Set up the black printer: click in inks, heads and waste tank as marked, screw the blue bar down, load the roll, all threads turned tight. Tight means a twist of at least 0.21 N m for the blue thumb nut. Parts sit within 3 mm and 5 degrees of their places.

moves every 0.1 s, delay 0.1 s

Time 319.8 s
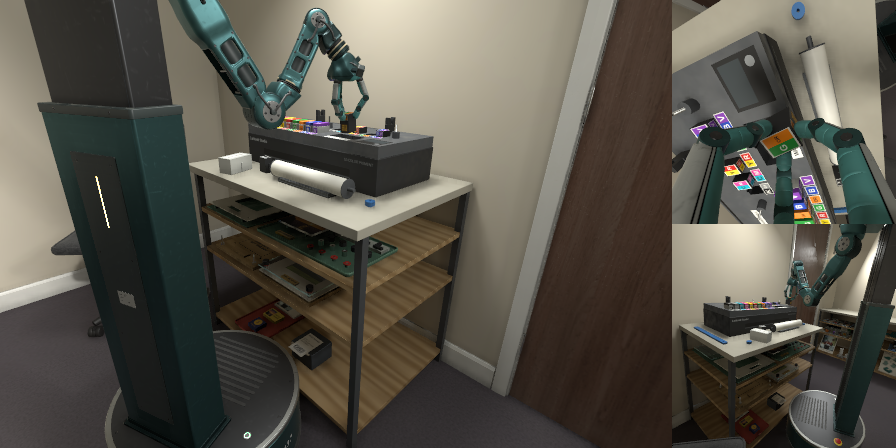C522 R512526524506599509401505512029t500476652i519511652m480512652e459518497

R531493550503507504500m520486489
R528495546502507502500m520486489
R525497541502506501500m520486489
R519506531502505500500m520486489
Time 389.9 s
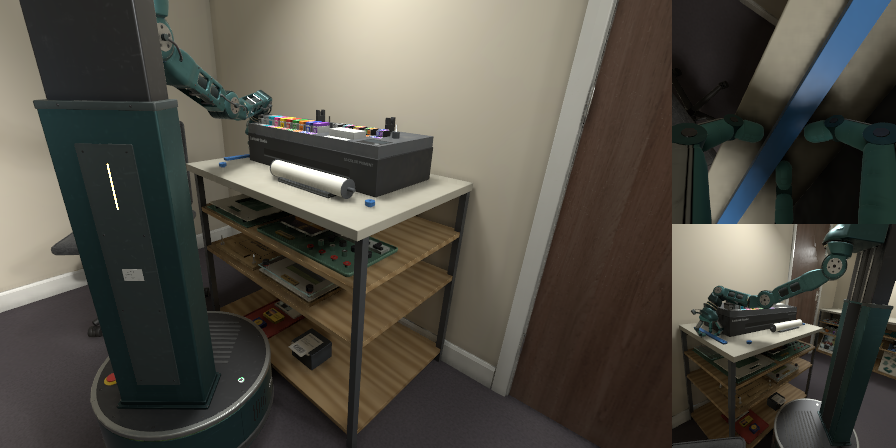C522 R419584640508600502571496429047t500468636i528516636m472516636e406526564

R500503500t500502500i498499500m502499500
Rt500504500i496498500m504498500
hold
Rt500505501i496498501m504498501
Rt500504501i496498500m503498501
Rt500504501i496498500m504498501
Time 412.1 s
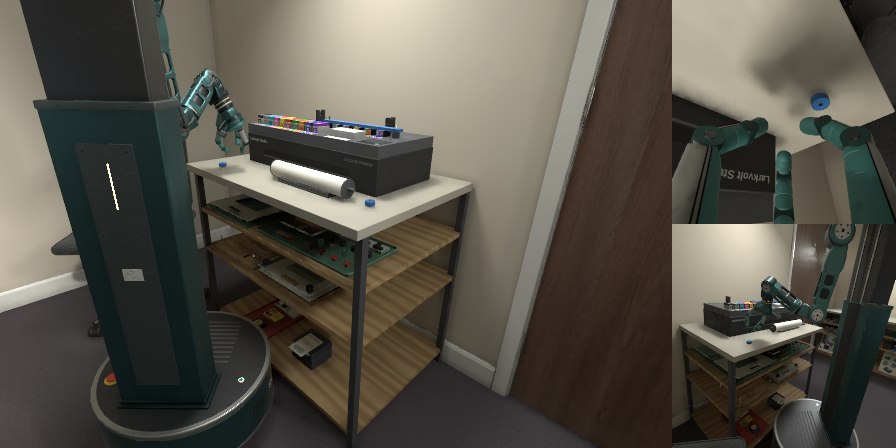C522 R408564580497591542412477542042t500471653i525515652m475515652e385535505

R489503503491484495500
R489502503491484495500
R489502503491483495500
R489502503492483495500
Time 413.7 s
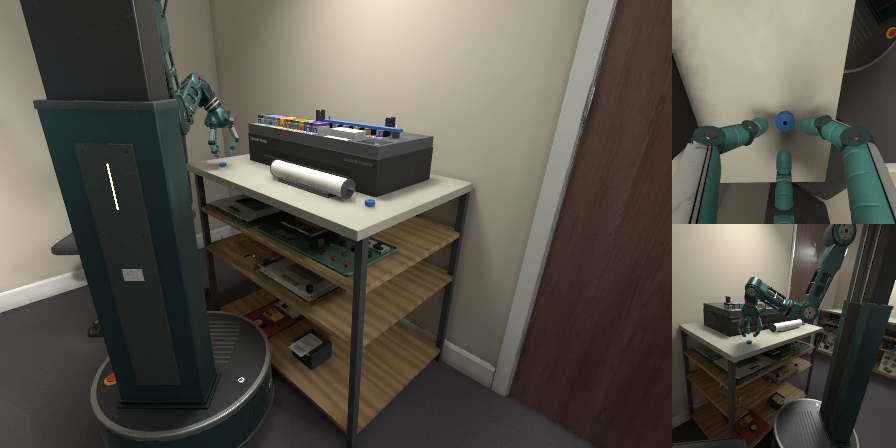C522 R394571583500600500403500474042t500471653i525515652m475515652e382533516

R500506499
hold
R500501500
hold
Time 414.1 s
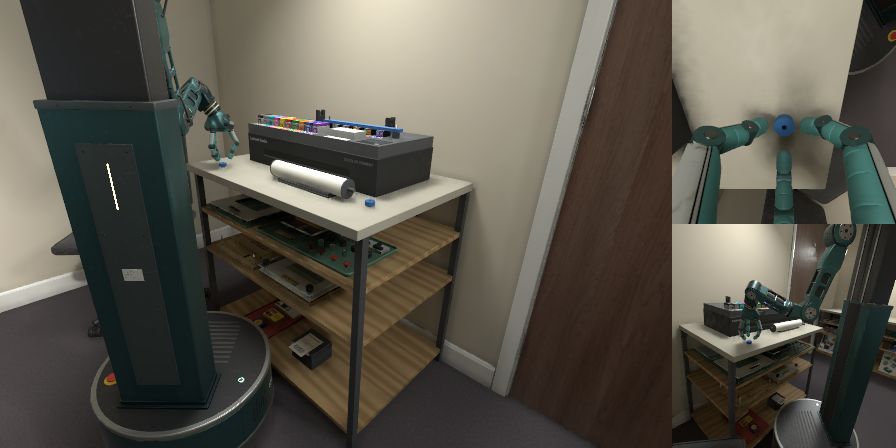C522 R394573583500600500404500474042t500471653i525515652m475515652e382533515

R500501500
R500505500
R500510500
R500513500
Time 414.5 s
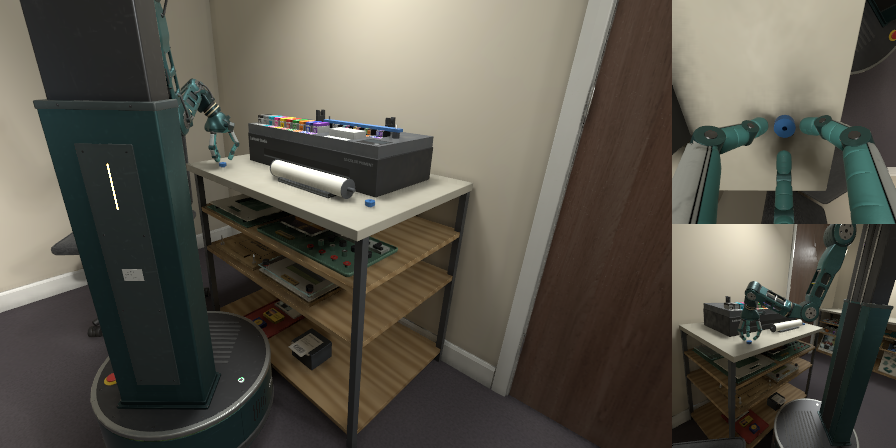C522 R394576583500600500404500474042t500471653i525515652m475515652e382533515

R500513500
R500510500
R500506500
R500503500
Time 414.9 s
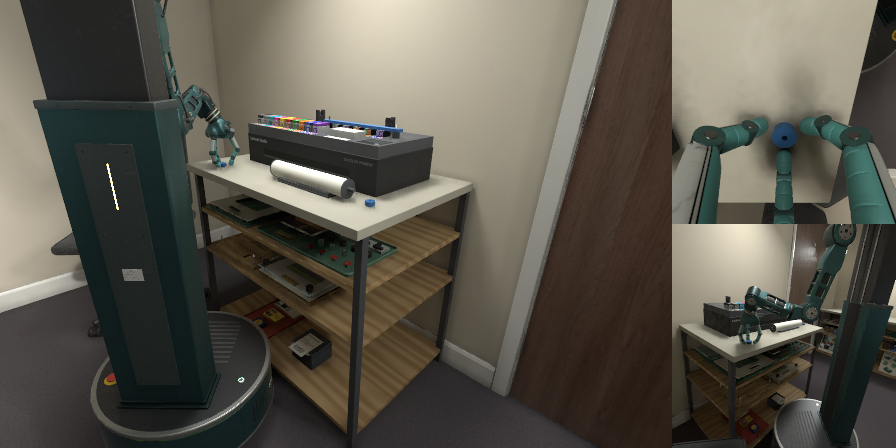C522 R394579583500600500404500474042t500471653i525515652m475515652e382533514

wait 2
Rt500503500i498499500m502499500
Rt500505500i496498500m504498500
Rt500505500
Rt500505500i496498500m504498500
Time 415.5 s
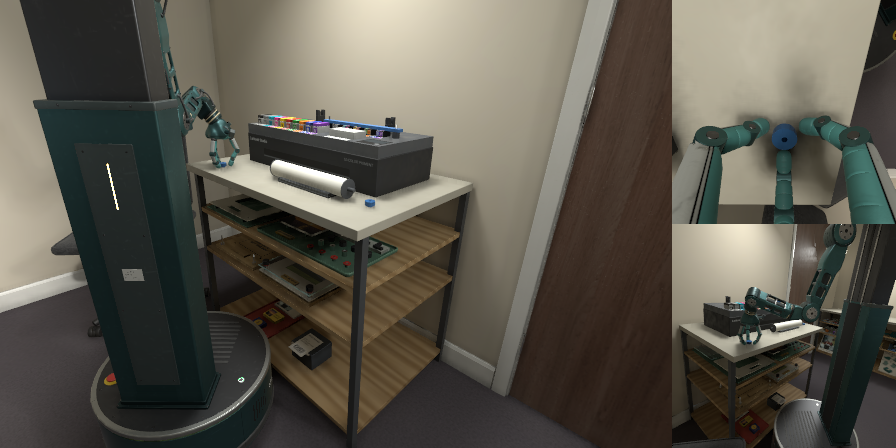C522 R394580583500600500404500474036t500474653i523513652m477513652e382533514

Rt500505500i496498500m504498500
Rt500505500i496498500m504498500
Rt500505500i496498500m504498500
Rt500505500i496498500m504498500
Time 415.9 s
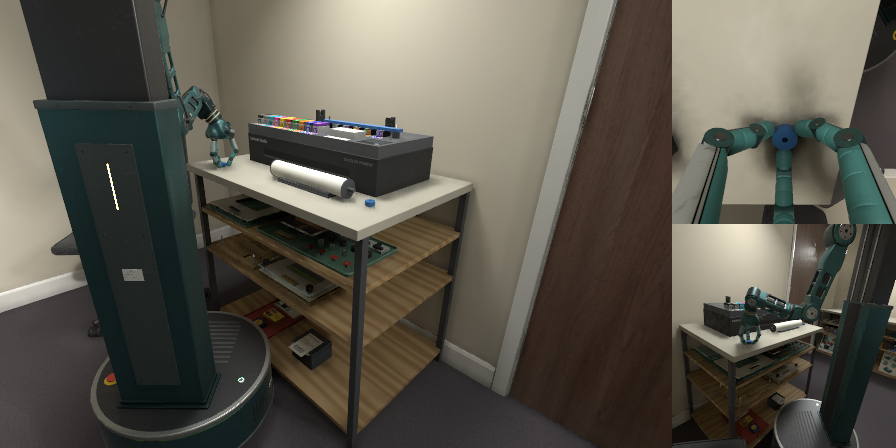C522 R394580583500600500404500474026t500480653i519511652m481511652e382533514

Rt500501499i499499499m501499499
Rt500505498i493496497m506496497
Rt500509495i488493494m512493494
Rt500511495i486492493m514492493
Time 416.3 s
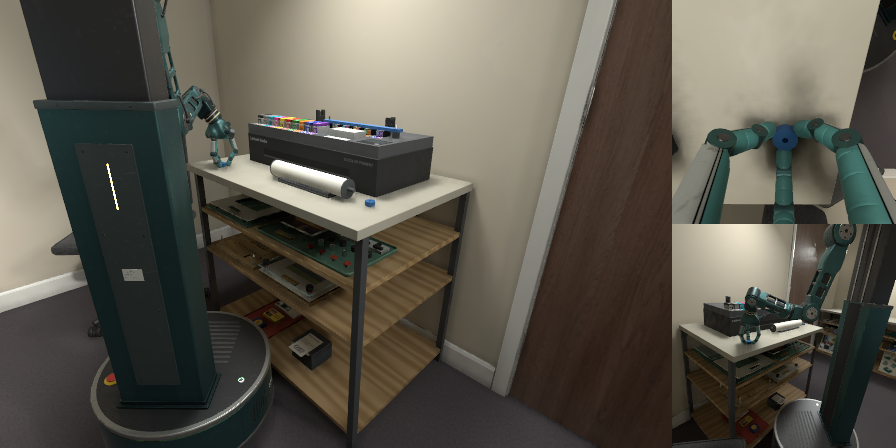C522 R394580583500600500404500474023t500482653i518510652m483510652e382533514

Rt500511495
R500498500
R500494500
R500490500
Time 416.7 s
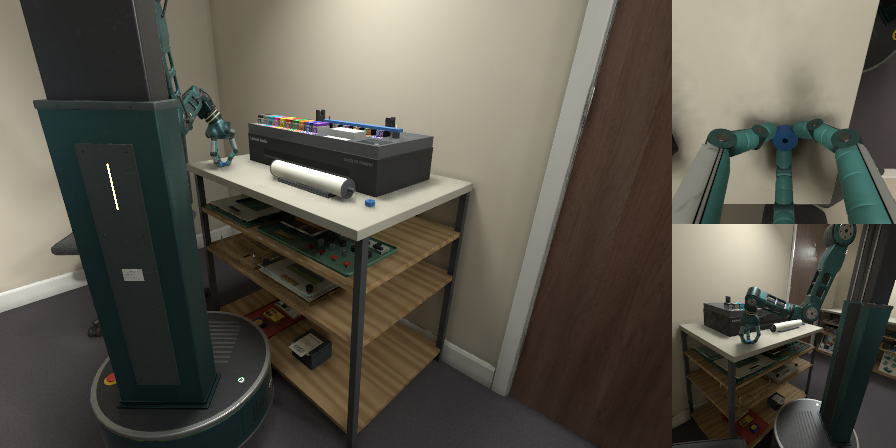C522 R394579583500600500404500474022t500482652i518510652m483510652e382533514

R500486500
R500480500
R500477500
R500485500
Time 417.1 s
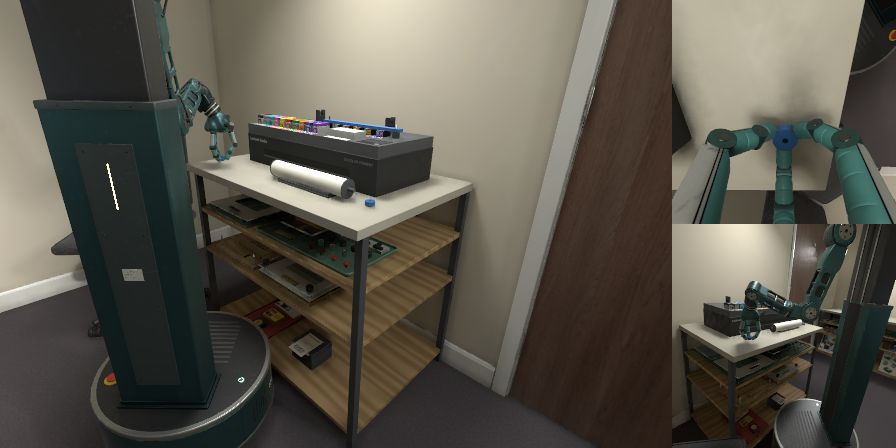C522 R394571583500600501404500474022t500482652i518510652m483510652e382533516

R500494500
hold
hold
R500485500
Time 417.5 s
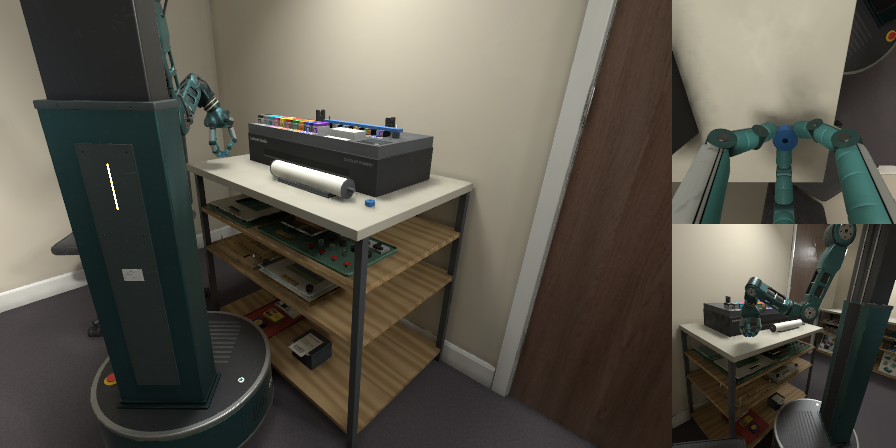C522 R394570583500600500404500474022t500482652i518510652m483510652e382533516

R503470501
R516461502
R532462502500499500500
R546463503500498500500
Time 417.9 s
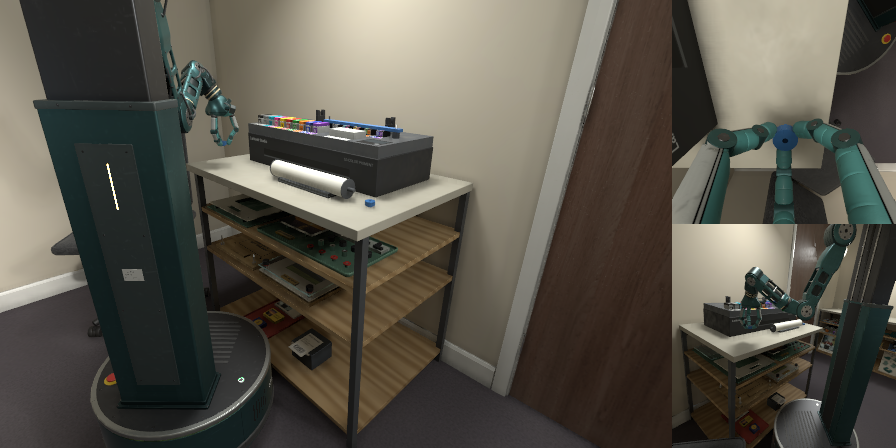C522 R403554584500600501404500473022t500482652i518510652m483510652e383531522

R554466502
R557468502500499498500
R557468502500499498500
R557467502
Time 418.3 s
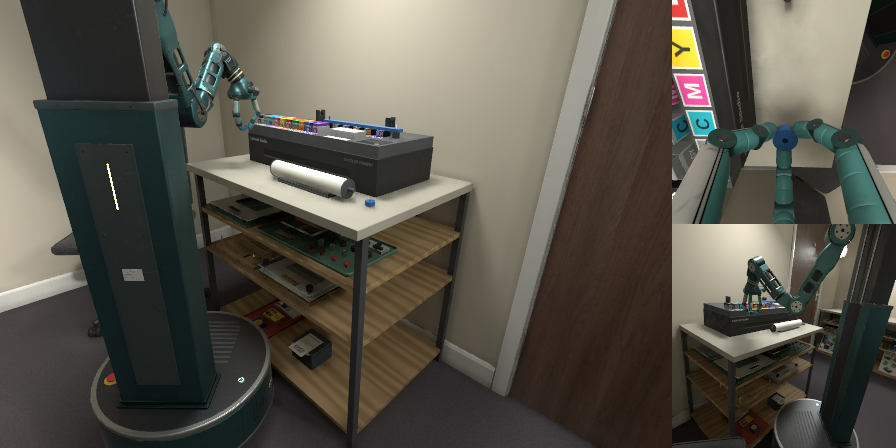C522 R423542584501600501404501471022t500482652i518510652m483510652e393527530

R557469502499499499500
R559473503499498499500
R561477505499498500500
R563482506499497500500
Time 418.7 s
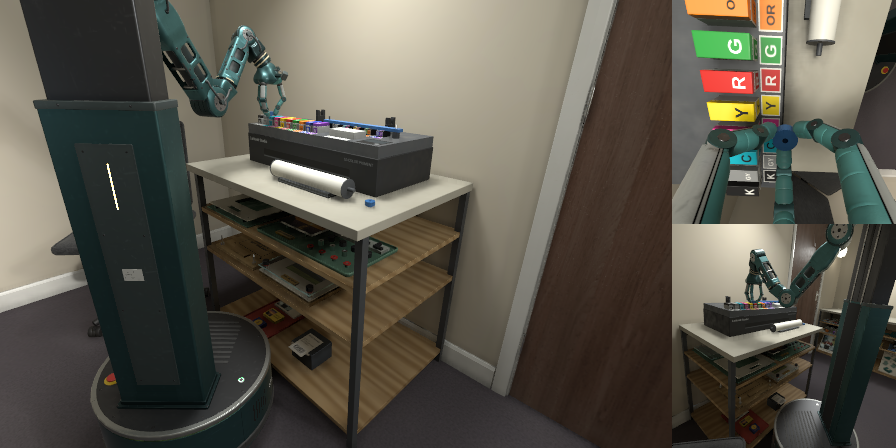C522 R448530584501600499405501469022t500482652i518510652m483510652e408519538

R563487507499496500500
R563491508500496500500
R562493509500496500500
R557495508501495500500
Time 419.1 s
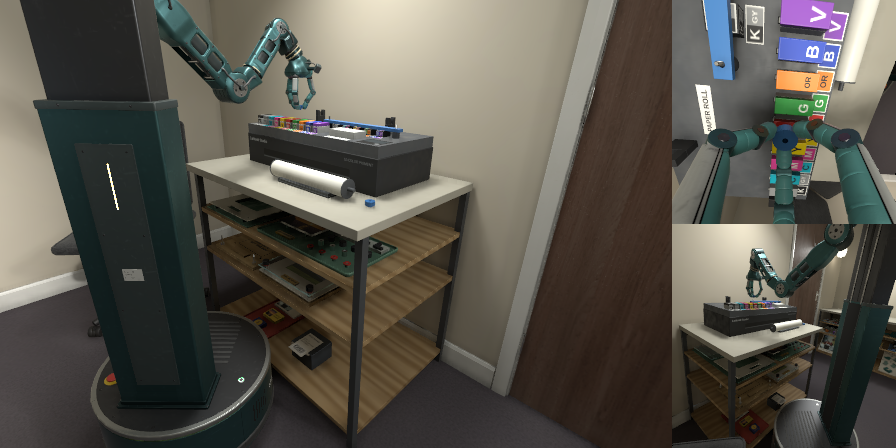C522 R474526587500600498407499464022t500482652i518510652m483510652e424508542

R551496507502495500500
R543500505502496500500
R534505504502497499500
R520513503
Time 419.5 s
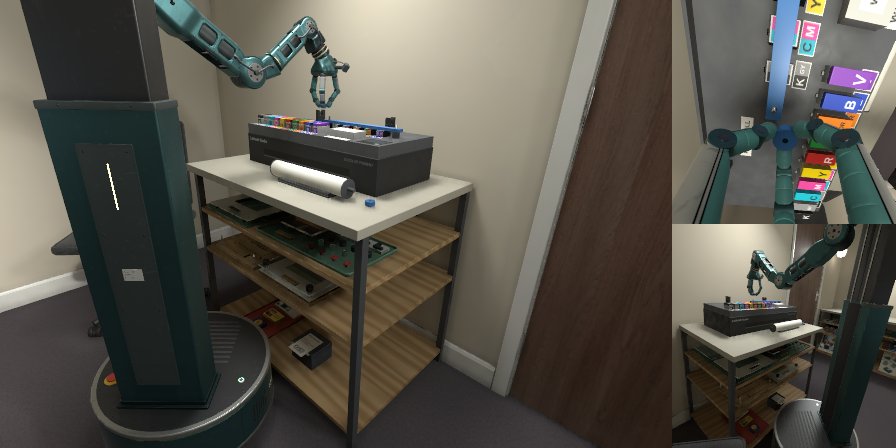C522 R495526588500600500409499458022t500482652i518510652m483510652e435499541

R508517503501499499500
R501513502
hold
hold
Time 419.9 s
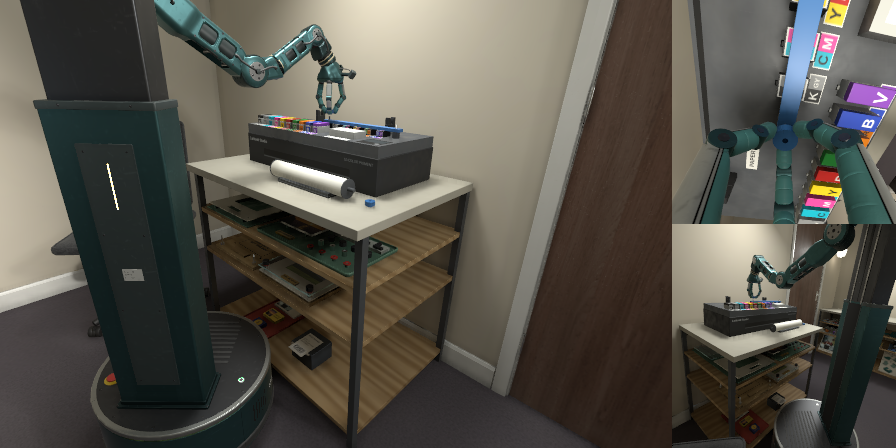C522 R496530589500600500410500457022t500482652i518510652m483510652e435500540

hold
hold
R499501500
R499502500
R500503500
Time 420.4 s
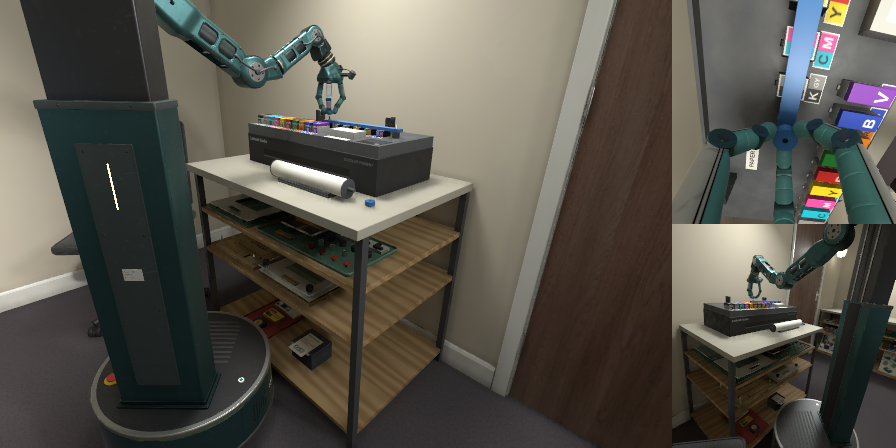C522 R495531589500600500410500457022t500482652i518510652m483510652e435500540

R500503500
R500504499
R500504500
R500504500
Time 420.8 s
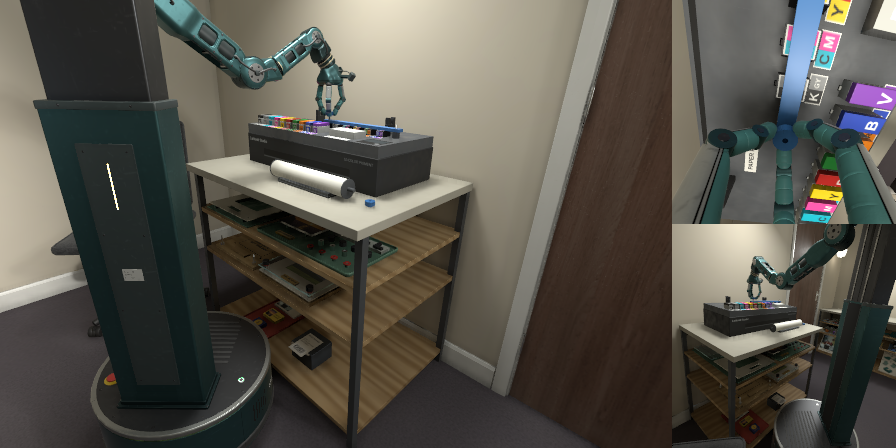C522 R495532588500600500410500457022t500482652i518510652m483510652e435501540

R500504500
R500504500
R500503500
hold
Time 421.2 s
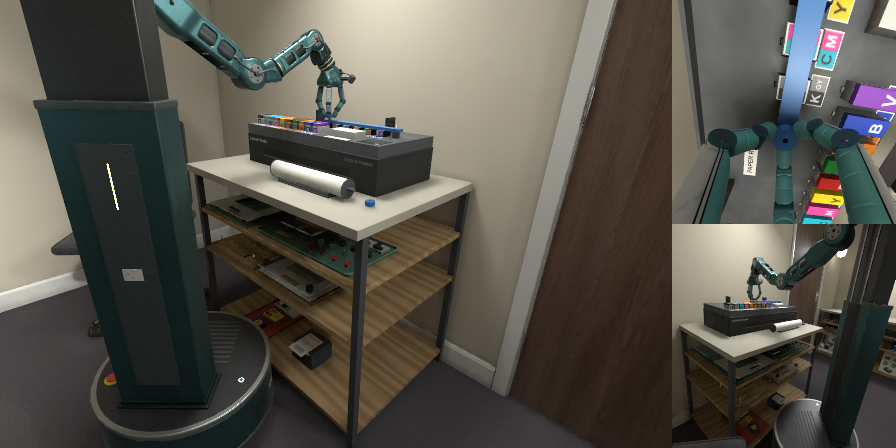C522 R495534588500600500410500457022t500482652i518510652m483510652e434501540

hold
R500501501t500505498i493496497m507496497
R500500502t500501500i499500500m501500500
R500500503t500499500i501500500m499500500
R500500504t500498500i501501500m499501500
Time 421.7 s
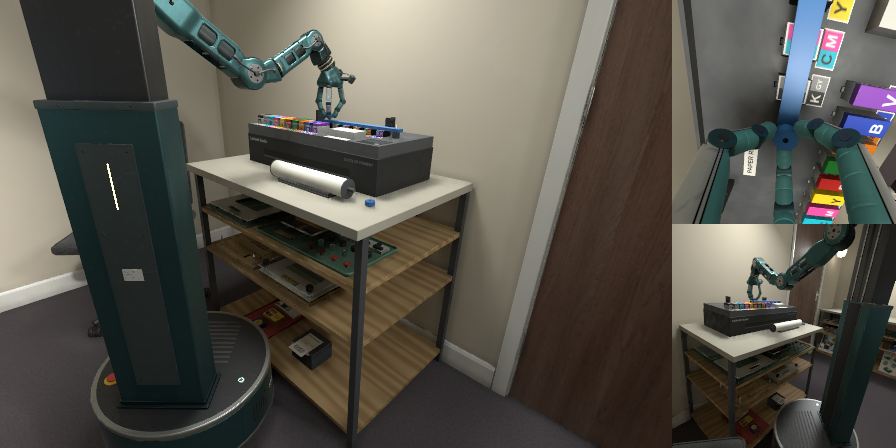C522 R495534589500600500410500457025t500481653i519511653m482510652e434501540

R500500504t500498500i501501500m498501500
R499500504t500497500i501501499m497502500
R499500504t500491500i505503499m492504500
R500500504t500486500i511506499m488507500
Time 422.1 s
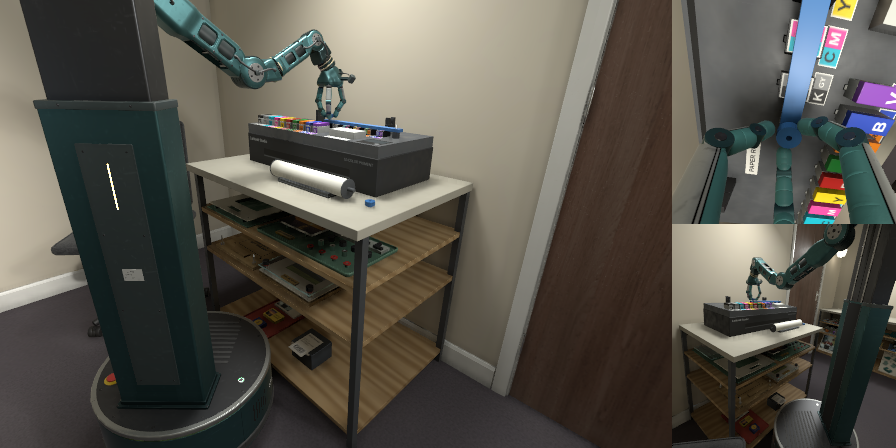C522 R495534590500600500410500457038t500474653i526515653m477513652e434500541

R500500503t500487500i512507499
R500499502i508505499
R499499502i501501500
R500499502i498499501
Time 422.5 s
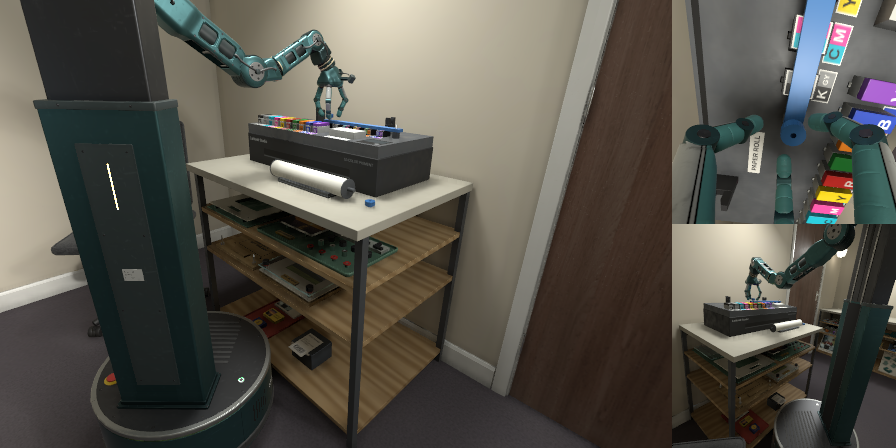C522 R495533591500600500410500457058t500464653i534520652m469518652e434500541

R500499502i497498501
R500499503
R500500506
R499501509
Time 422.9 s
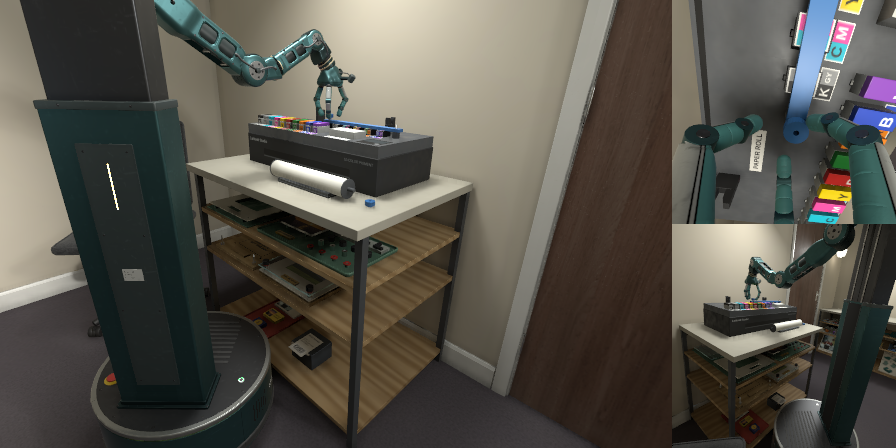C522 R495533593500600500410500457058t500464653i534520653m469518652e435499542

R495500508
R490501507i495497499
R488501508i493496498
R489501510i492495498
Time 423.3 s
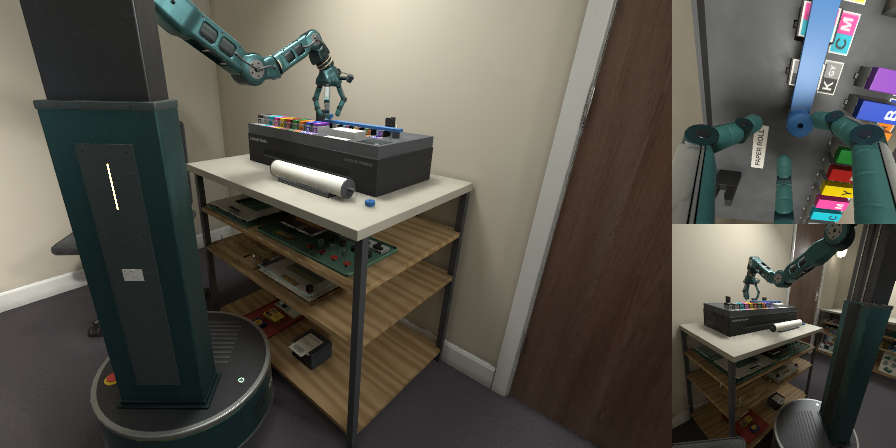C522 R493533595500600500410500457060t500464653i537521653m469518652e433499544

R493500511i491495498
R499500512i491495498
R505500512i492496498
R509500510
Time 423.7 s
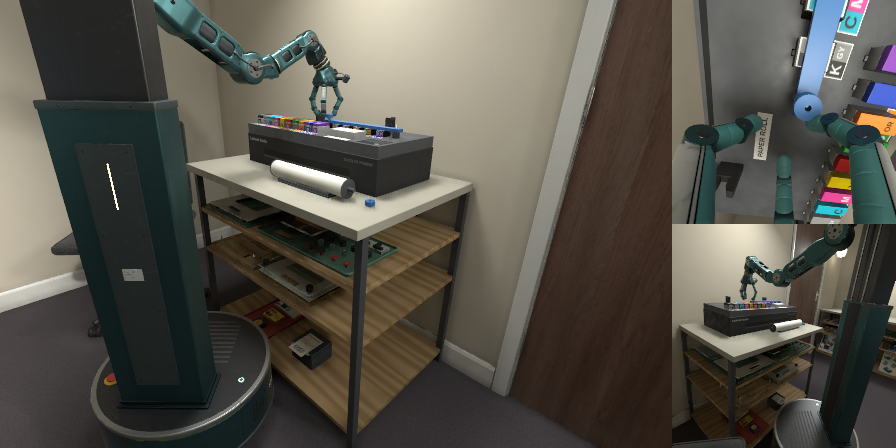C522 R492533600500600500409500458054t500464653i529517652m469518652e433496546

R513500507
R515501504i499499500
R516501499i502501501
R515501495i504502502
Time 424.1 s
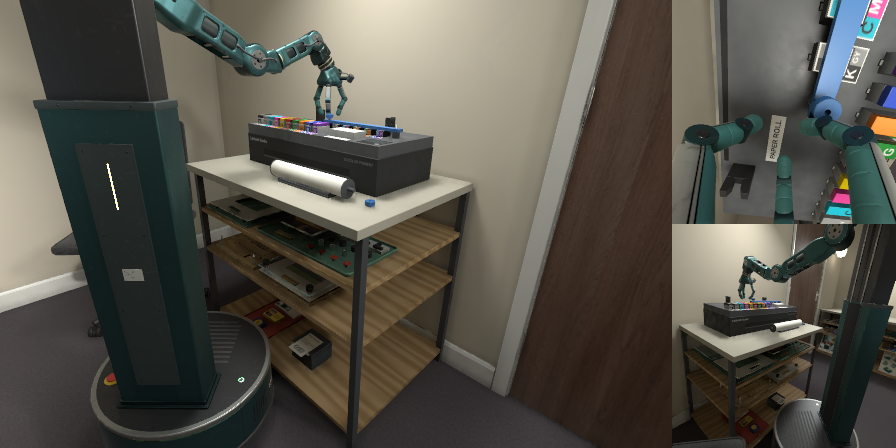C522 R497533602500600500410500457050t500464653i524514650m469518652e436491548

R512502491i506503502
R509502488i507504503
R505502487i509505503
R501502487i511506503
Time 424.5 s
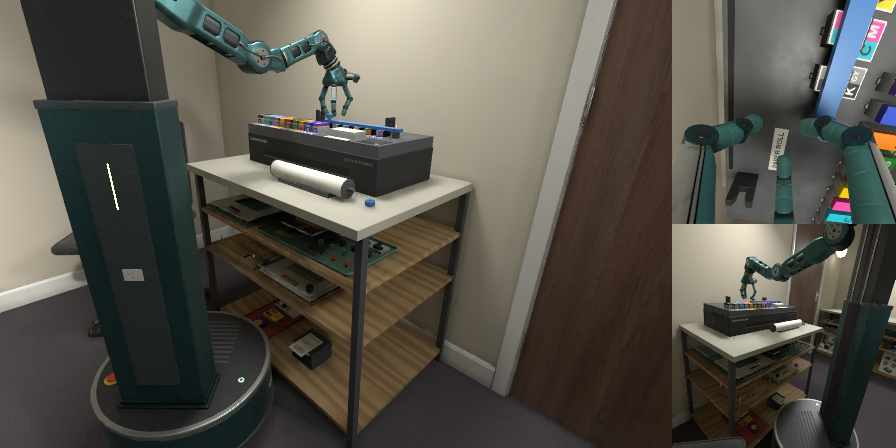C522 R500533598501600500410501457050t500464653i524514651m469518652e438491546

R496503488i512507503
R490503489i512507502
R486502493i511506502
R482502496
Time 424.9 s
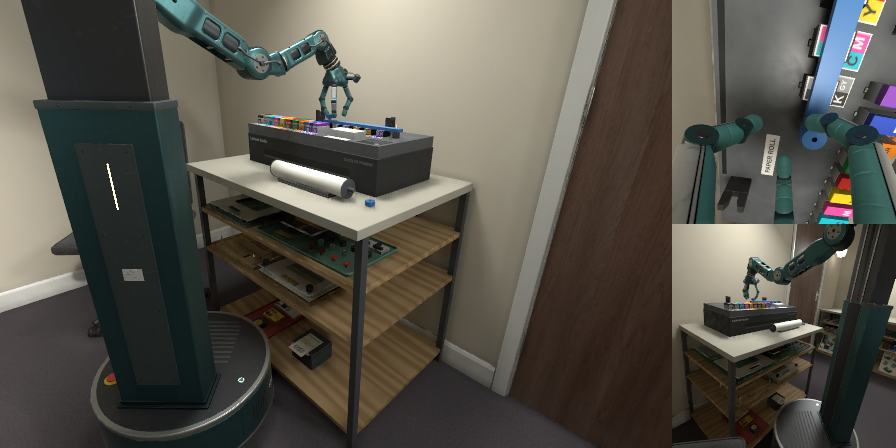C522 R499533594500600500410501457059t500464653i536521653m469518652e436496543

R482501501
R485501503i498499500
R489501505i496498499
R492500507i494497499
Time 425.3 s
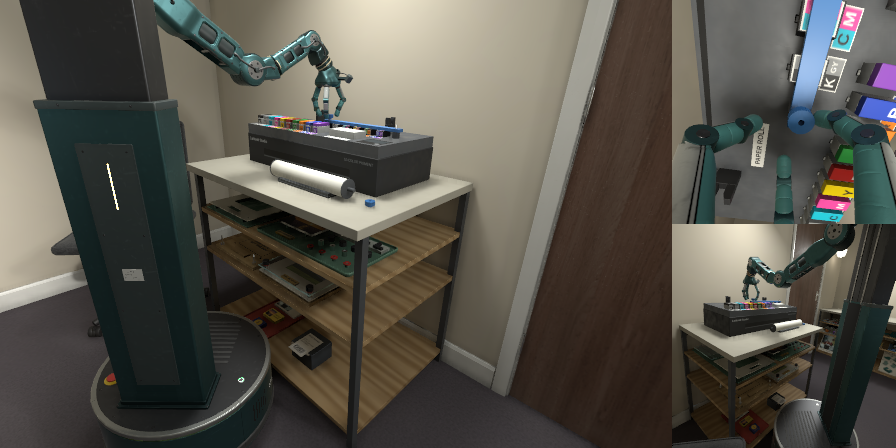C522 R492534596500600500410500457061t500464653i538522654m469518652e433499544

R495499509i494497499
R499499510i493496499
R504500511i493496498
R508500511i493496498
